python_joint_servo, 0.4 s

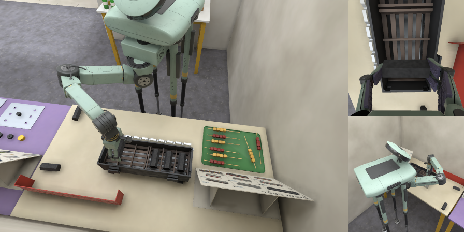R joints 50 105 -79 118 -71 93 -36, 631 80 147, 0 -1 -100, 97 26 0, 89. Torso joints 605. Base. Camera 864 457 985, -52 -21 -83, -40 92 2
arm.servo_j([0.876, 1.841, -1.374, 2.053, -1.243, 1.618, -0.620])
arm.gripper.move(0.089)
torso.move(0.605)
base.move(0.000, 0.000, 0.000)

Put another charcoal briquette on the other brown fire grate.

arm.servo_j([0.819, 1.784, -1.489, 2.101, -1.349, 1.532, -0.564])
arm.gripper.move(0.080)
